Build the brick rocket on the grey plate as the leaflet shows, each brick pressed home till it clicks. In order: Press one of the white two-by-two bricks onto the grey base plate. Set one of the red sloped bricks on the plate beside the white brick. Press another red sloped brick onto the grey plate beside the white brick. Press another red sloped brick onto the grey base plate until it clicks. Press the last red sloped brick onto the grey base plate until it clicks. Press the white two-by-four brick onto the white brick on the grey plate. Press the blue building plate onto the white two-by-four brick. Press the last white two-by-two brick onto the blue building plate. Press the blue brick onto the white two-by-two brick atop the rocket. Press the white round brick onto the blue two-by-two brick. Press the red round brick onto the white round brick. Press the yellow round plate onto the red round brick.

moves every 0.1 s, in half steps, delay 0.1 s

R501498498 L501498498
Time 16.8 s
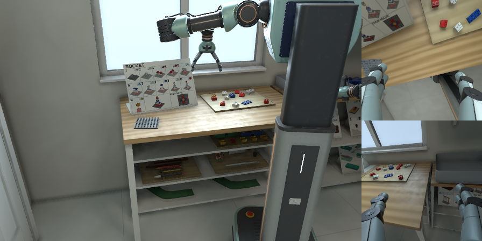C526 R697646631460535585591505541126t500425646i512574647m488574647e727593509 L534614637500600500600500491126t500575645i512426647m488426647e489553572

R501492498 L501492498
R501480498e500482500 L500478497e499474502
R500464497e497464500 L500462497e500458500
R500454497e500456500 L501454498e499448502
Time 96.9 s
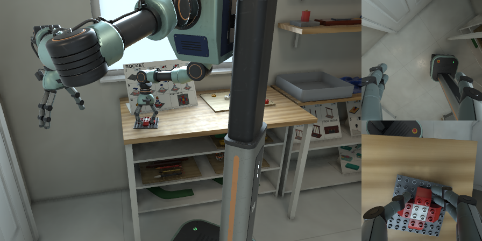C526 R454676605499598481405493471043t500470645i512528646m488532647e522598580 L409600460500600500547500588126t500575645i512426647m488426647e452539394

Ri500503500
R502488500t500499500
R502466499
R502464500506498499500
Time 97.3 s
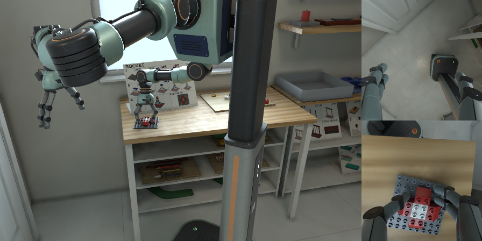C526 R454674605499598481405493471046t500468646i512531646m488532647e522598580 L409600461500600500547500588126t500575645i512426647m488426647e452539394

R501480502515492499500
R500494502523488499500
R500498502525486500500
R502498500519490498500
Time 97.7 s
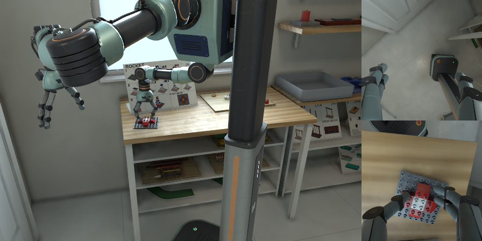C526 R453670606500600493407498464046t500468646i512531646m488532647e524599576 L409600461500600500547500588126t500575645i512426647m488426647e452539394

R501498502510496500500
hold
hold
hold
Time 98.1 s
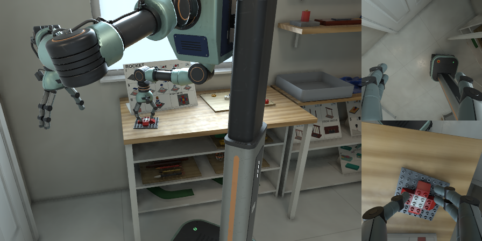C526 R453670606500600500408500461046t500468646i512531646m488532647e524599572 L409600460500600500547500588126t500575645i512426647m488426647e452539394

Rt500509500i500492500m500491500
Rt500512500i500488500m500488500
Rt500512500i500488500m500488500
Rt500513500i500488500m500488500
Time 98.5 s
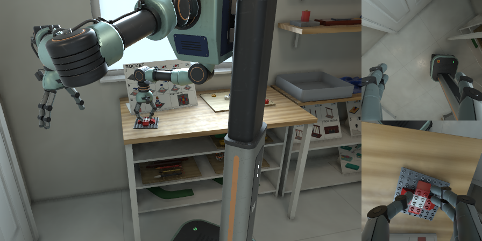C526 R453670606500600500408500461033t500475646i512525646m488525647e524599572 L409600461500600500547500588126t500575645i512426647m488426647e452539394

Rt500505500
Rt500509497i500493498m500493498
Rt500504500i500497500m500496500
Rt500507497i500496498m500495498
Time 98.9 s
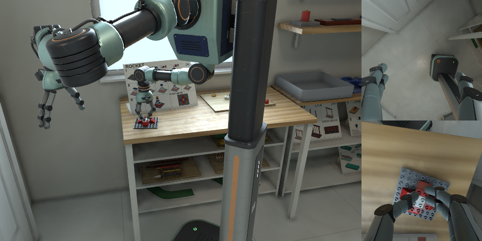C526 R453670606500600500408500461008t500487644i512513646m488513646e524599572 L409600460500600500547500588126t500575645i512426647m488426647e452539394

Rt500516492i500488495m500487494
Rt500501500i500499500m500499500
Rt500506498i500495499m500495499
Rt500492504i500504503m500504503
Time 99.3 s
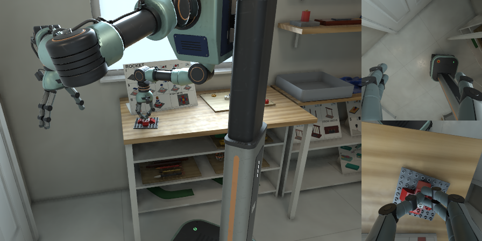C526 R453670606500600500408500461000t500495642i512507644m488507644e524599572 L409600460500600500547500588126t500575645i512426647m488426647e452539394

Rt500500501i500499500m500499500
Rt500493503i500503502m500504502
Rt500496502
hold
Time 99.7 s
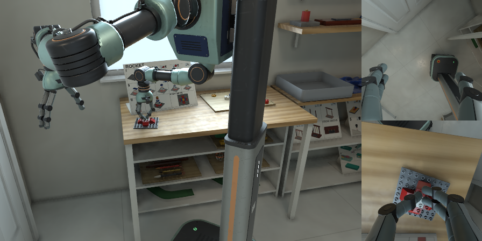C526 R453670606500600500408500461000t500491644i512509646m488508646e524599572 L409600460500600500547500588126t500575645i512426647m488426647e452539394

hold
R504508501
R504516499
R502516500
R502512500
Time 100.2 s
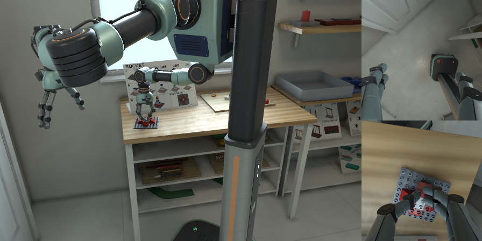C526 R454671606500600500408500461004t500489645i512510646m488510647e524599572 L409600460500600500547500588126t500575645i512426647m488426647e452539394

R504516499
R506520501
R504518501m500504502
Rm500504503
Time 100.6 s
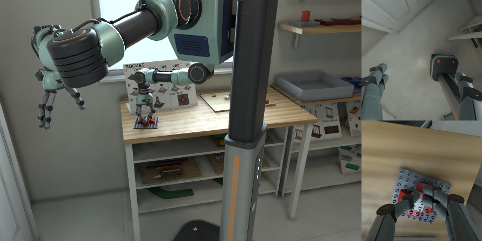C526 R453673606500600500408500461004t500488646i512510646m488507645e523599572 L409600460500600500547500588126t500575645i512426647m488426647e452539394

Rm500505503
Rm500506504
R506516501
R506506501m500507504
R506494501t500502500m500508505
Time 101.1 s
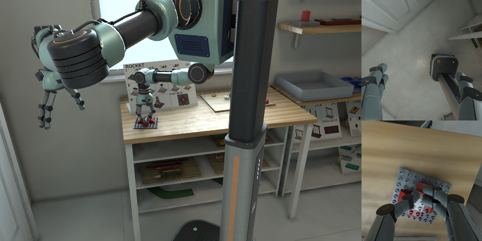C526 R453673606500600500408500461004t500488645i512510646m488507645e523599572 L410600460500600500547500588126t500575645i512426647m488426647e452540394

R504482501
R502472499t500501500m500507503
R502466499t500499500m500499499
R504468499m500496498
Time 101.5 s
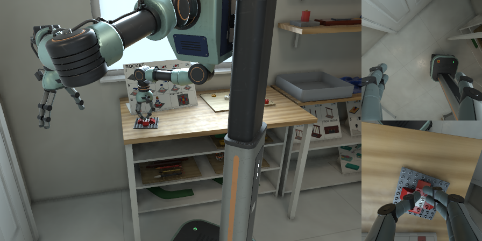C526 R453670606500600500408500461006t500490645i512510646m488515649e524600572 L409600461500600500547500588126t500575645i512426647m488426647e452539394

R504480501m500496498
R502492500
hold
Rm500499499
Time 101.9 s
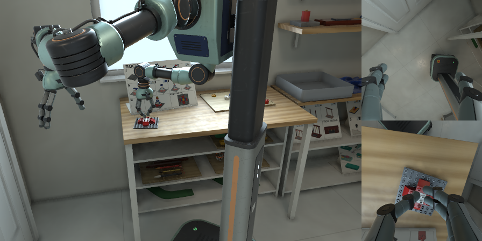C526 R454665606500600500408500461005t500489645i512510646m488511647e525600571 L409600460500600500547500588126t500575645i512426647m488426647e452539394

R507498504t500496500i500505500m500503499
R534488521504506501500t500488500i500513500m500512500
R563480538507514504500t500480500i500520500m500520500
R579484546515520508500t500477500i500523500m500523500
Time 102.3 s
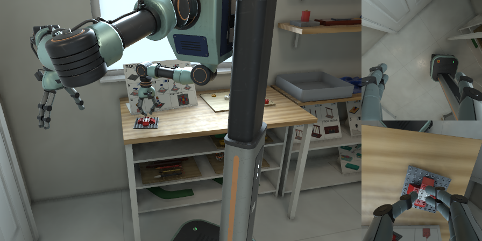C526 R456664608500600501407501463013t500484646i512515646m488514646e527600572 L409600460500600500547500588126t500575645i512426647m488426647e452539394

R585490548520522511500
R583494547522522512500
R579494546525522514500
R574496543525522516500
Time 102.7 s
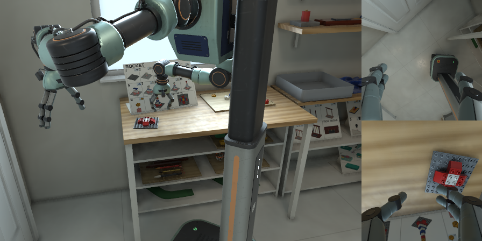C526 R475661620493598517402496480058t500462646i512537646m488537647e548603573 L409600461500600500547500588126t500575645i512426647m488426647e452539394

R578498544523522516500
R581498547520522517500
R588498552519522517500
R590498555511524515500
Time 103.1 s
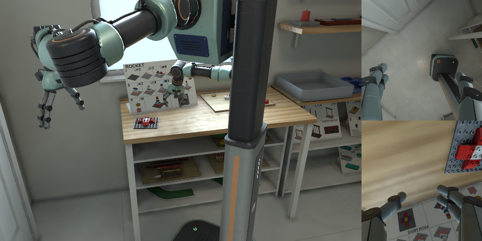C526 R490661629486593533401487493059t500461646i512537646m488537647e570600576 L409600460500600500547500588126t500575645i512426647m488426647e452539394

R591500555503524513500
R590500555499524512500
R590498555497524512500
R591498557496524509500
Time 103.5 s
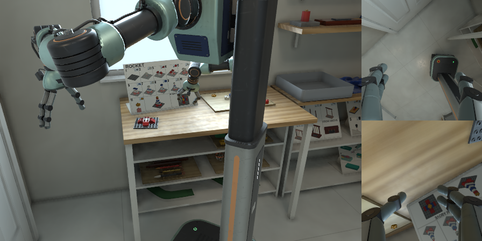C526 R509661641483590540403477510059t500461646i512537646m488537647e591587592 L409600460500600500547500588126t500575645i512426647m488426647e452539394

R590500555492522508500
R591502555484524504500
R588500554479524501500
R581500555474524498500
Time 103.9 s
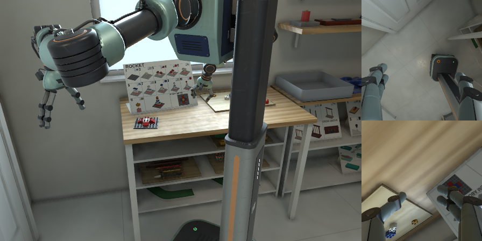C526 R529661653485592536408473529059t500461646i512537646m488537647e601563612 L409600461500600500547500588126t500575645i512426647m488426647e452539394

R576500552472522495500
R574498549473522493500
R576498550471522493500
R578500550473522493500
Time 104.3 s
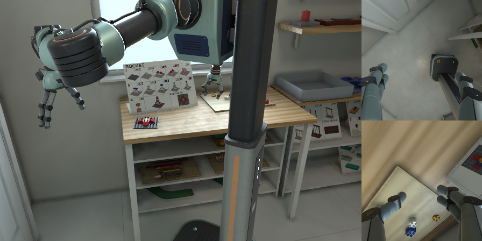C526 R548661666494598517415486551059t500461646i512537646m488537647e596544628 L409600461500600500547500588126t500575645i512426647m488426647e452539394

R580502551477524492500
R581506549481524493500
R572510542486522497500
R544506523494514499500
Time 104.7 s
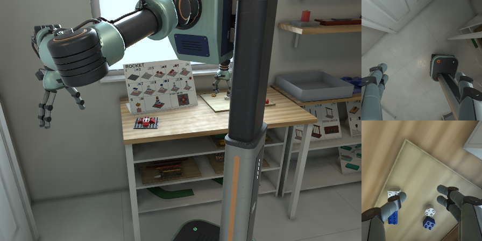C526 R563662676500600503424498565059t500461646i512537646m488537647e595548627 L409600461500600500547500588126t500575645i512426647m488426647e452539394

R515500506
R502498499
hold
hold
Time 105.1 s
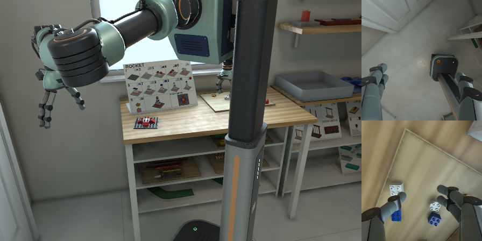C526 R569663679500600500428500569059t500461646i512537646m488537647e594552626 L409600461500600500547500588126t500575645i512426647m488426647e452539394

hold
R500498498
R501498496
hold
R500498498
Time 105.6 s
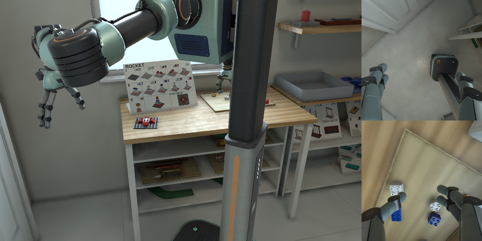C526 R569663679500600500428500569059t500461646i512537646m488537647e594551626 L409600461500600500547500588126t500575645i512426647m488426647e452539394

hold
hold
B500497499
B500488497
B500475495
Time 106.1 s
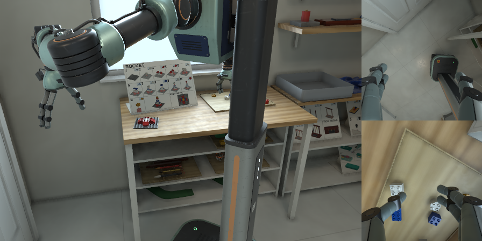C526 R569663679501600500428500569059t500461646i512537646m488537647e595552626 L409600461500600500547500588126t500575645i512426647m488426647e452539394

B499462493
B499451490
B499443488
B499440487
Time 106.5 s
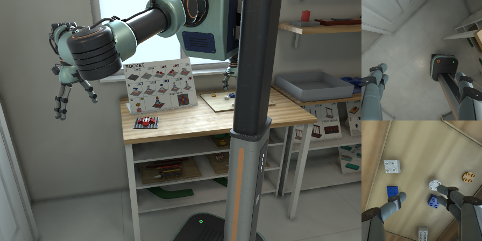C526 R582663694501600500430500571059t500461646i512537646m488537647e605552638 L417600480500600500549500587126t500575645i512426647m488426647e457540409

B498437487
B499440487
B499444488
B499453490
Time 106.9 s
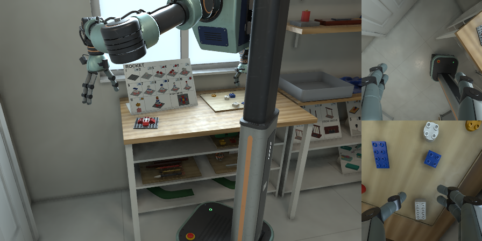C526 R603663716500600500433500574059t500461646i512537646m488537647e623551659 L430600509500600500552500585126t500575645i512426647m488426647e466539436

B499463492
B500474494
B500488497
hold
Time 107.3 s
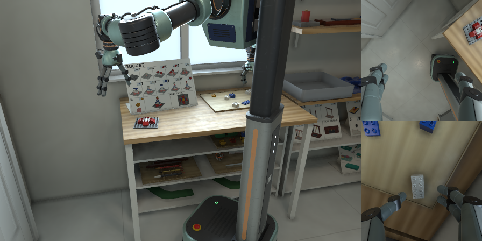C526 R615664728500600500434500575059t500461646i512537646m488537647e635551671 L437599525500600499554501584126t500575645i512426647m488426647e473539452

hold
hold
hold
hold
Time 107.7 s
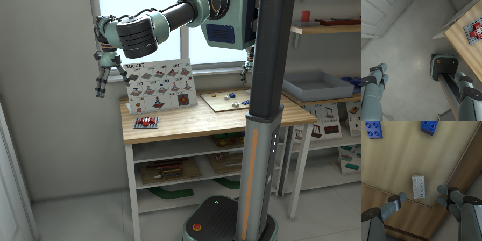C526 R614663726501600500434500575059t500461646i512537646m488537647e636551672 L436600523500600500554500584126t500575645i512426647m488426647e473539453

hold
hold
hold
hold
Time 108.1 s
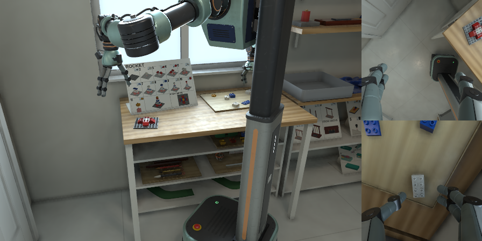C526 R615663727500600500434500575059t500461646i512537646m488537647e636552672 L437600524500600500554500584126t500575645i512426647m488426647e473539453

R507524491t500502500i500498500m500498500
R514554488t500505500i500495500m500495500
R511558492t500505500
R505548497t500505500i500495500m500495500
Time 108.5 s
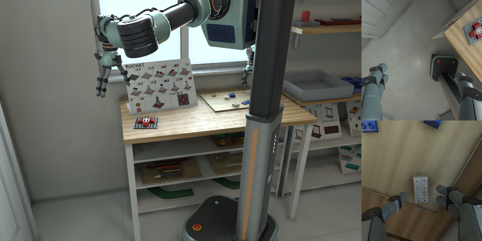C526 R616671725500600500434500575053t500464646i512535646m488535647e635559668 L437600523500600500554500584126t500575645i512426647m488426647e473539453

R500526498t500505500i500495500m500495500
Rt500505500i500495500m500495500
Rt500505500i500495500m500495500
Rt500505500i500495500m500495500
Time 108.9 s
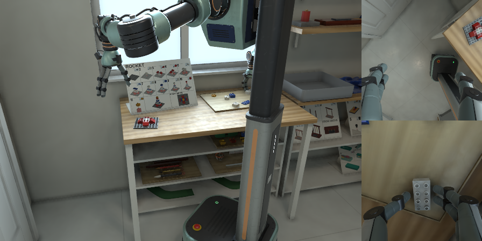C526 R616676725500600500434500575042t500470646i512529647m488529647e631567666 L437600524500600500554500584126t500575645i512426647m488426647e473539453

Rt500505500i500495500m500495500
Rt500505500i500495500m500495500
Rt500505500i500495500m500495500
Rt500505500i500495500m500495500
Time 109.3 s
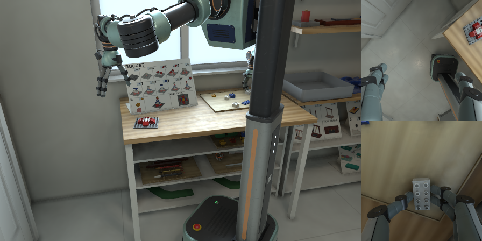C526 R616676725500600500434500575030t500476646i512523647m488523647e631567666 L437600524500600500554500584126t500575645i512426647m488426647e473539453

R500494498t500501500i500499500m500499500
R498474500t500514495i500490497m500490497
R492452499t500526488i500481493m500481493
R467434493t500534482i500474489m500474489
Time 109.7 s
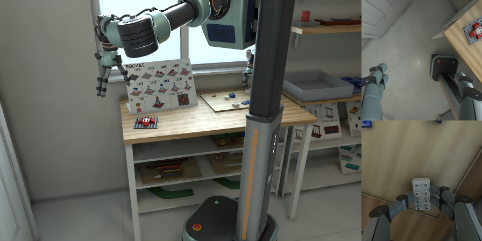C526 R616672726501600500434500575027t500478645i512522647m488522647e632564666 L437600524500600500554500584126t500575645i512426647m488426647e473539453

R437428486t500532483
R417436475t500532483i500472488m500472488
R408452466
R405458459
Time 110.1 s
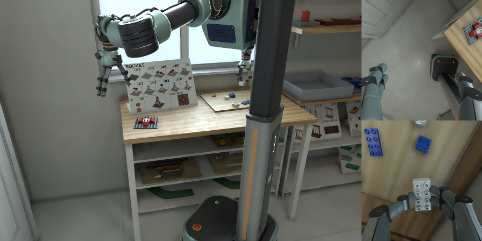C526 R601658722501600501434500575025t500480644i512522646m488522647e635546675 L437600523500600500554500584126t500575645i512426647m488426647e473539453

R408464454
R409470444
R414476438
R419480431
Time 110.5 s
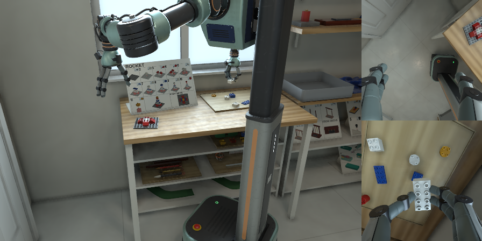C526 R583652712501600500434500575025t500480644i512522646m488522647e632541678 L436600524500600500554500584126t500575645i512426647m488426647e473539453

R422482425
R427486422
R432488415
R439492410
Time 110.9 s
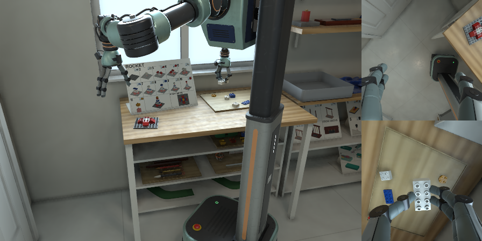C526 R564648694501600500434500575025t500480644i512522646m488522647e634558670 L437600524500600500554500584126t500575645i512426647m488426647e473539453

R447494407
R458500407
R467504414
R484504449
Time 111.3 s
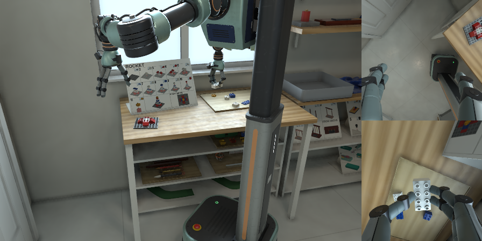C526 R553648674500600500434500575025t500480644i512522646m488522647e629580652 L437600523500600500554500584126t500575645i512426647m488426647e473539453

R495502481
R502500498
hold
Rt500531484 B500501501
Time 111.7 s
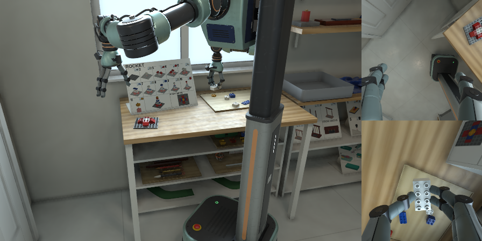C526 R551648669501600500434500575025t500480644i512522646m488522647e626586644 L437600523500600500554500584126t500575645i512426647m488426647e473539453

B498508506
B494521515
B489535525
R496492487502502500500 B485546533
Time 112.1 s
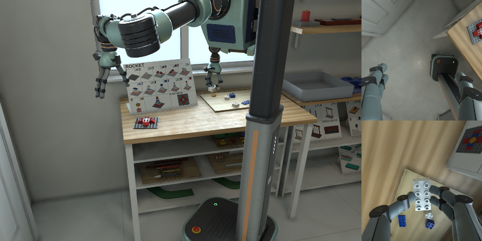C526 R547649665500600499432501573025t500480644i512522646m488522647e624586642 L436599516500600499552501586126t500575645i512426647m488426647e474539447

B483554538
B483556539
B484552537
B487542531
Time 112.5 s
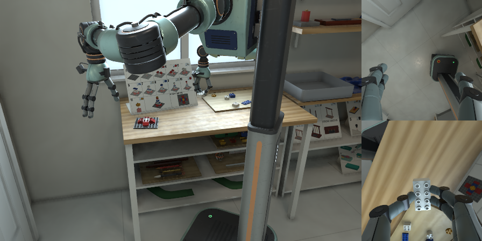C526 R530648639500600500426500567025t500480644i512522646m488522647e608586625 L435600479500600500543500590126t500575645i512426647m488426647e481539415

R505504510 B490531524
B495517513
hold
hold
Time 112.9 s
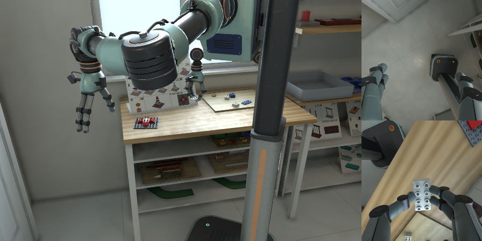C526 R520648622500600501421500561025t500480644i512522646m488522647e599586613 L438600455500600501536499593126t500575645i512426647m488426647e487540395

hold
hold
hold
hold
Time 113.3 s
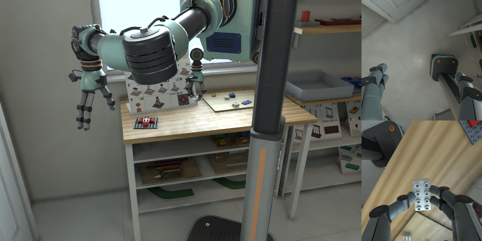C526 R521649624500600500421500561025t500480644i512522646m488522647e599586613 L437600458500600500536500593126t500575645i512426647m488426647e487539395

hold
hold
hold
hold
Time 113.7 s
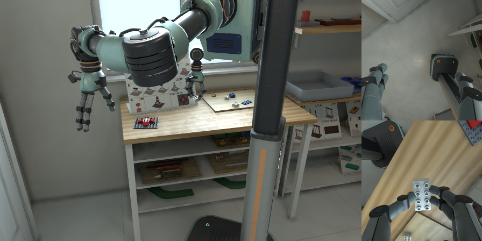C526 R520648623500600500421500561025t500480644i512522646m488522647e599586613 L437600456500600500536500593126t500575645i512426647m488426647e487539395

R470492495502508505500
R440486489506516513500
R432492488508520518500t500530485m500471487
R436500489511522523500
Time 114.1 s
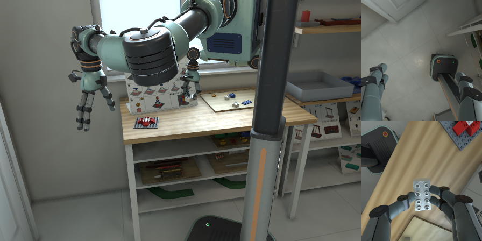C526 R512647622494600503426493567025t500480644i512522646m488522647e595591608 L437600457500600500536500593126t500575645i512426647m488426647e487539395

R436504489509524527500
R432506488507526526500
R423510489504528518500
R411514488498532512500
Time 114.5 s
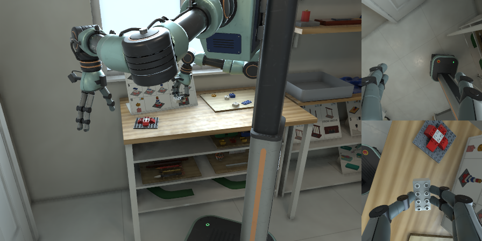C526 R498648620479597511440479577025t500480645i512522646m488521646e587599594 L437600457500600500536500593126t500575645i512426647m488426647e487539395

R402516487493534506500
R405518486491532501500
R416520490488530493500
R428520493484526486500
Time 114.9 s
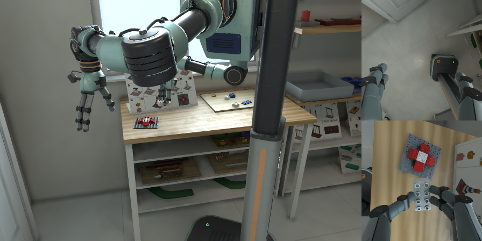C526 R475652616479597512465481592025t500480645i512522646m488521646e565604582 L437600456500600500536500593126t500575645i512426647m488426647e487539395

R434522493484524481500
R436524494484524479500
R439532492487526483500
R441542493490528486500
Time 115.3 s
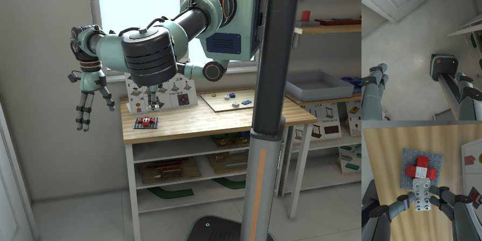C526 R462657615493600504479495598025t500480645i512522646m488521646e541600584 L437600457500600500536500593126t500575645i512426647m488426647e487539395

R460544494495522492500
R480540497499516497500
R497526501
R504508501
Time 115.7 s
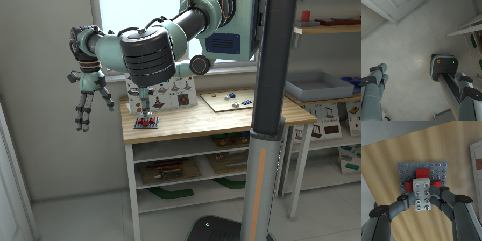C526 R452668613501600500496501600025t500480645i512522646m488521646e526593587 L437600457500600500536500593126t500575645i512426647m488426647e487539395

hold
hold
hold
hold
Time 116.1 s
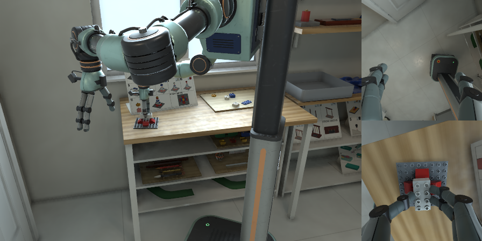C526 R452668613500600500496500600025t500480645i512522646m488521646e526593587 L437600457500600500536500593126t500575645i512426647m488426647e487539395

R501498503
hold
Rt500530486i500472487
R504498501500502500500
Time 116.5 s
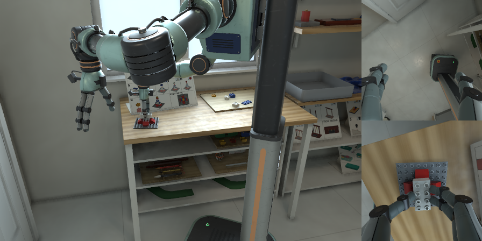C526 R452668613500600500496500600025t500480645i512522646m488521646e526593588 L437600457500600500536500593126t500575645i512426647m488426647e487539395

hold
hold
R502504501502502501500
R502510501506502500500
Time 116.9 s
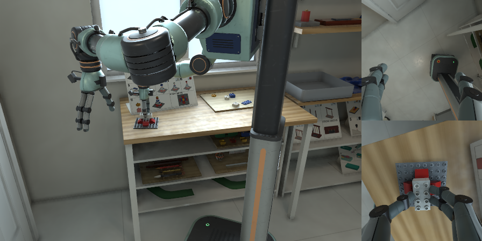C526 R452668614500600500497500600025t500479645i512521646m488521646e526593588 L437600457500600500536500593126t500575645i512426647m488426647e487539395

R504512501504502500500
R502510501
R502504501
hold
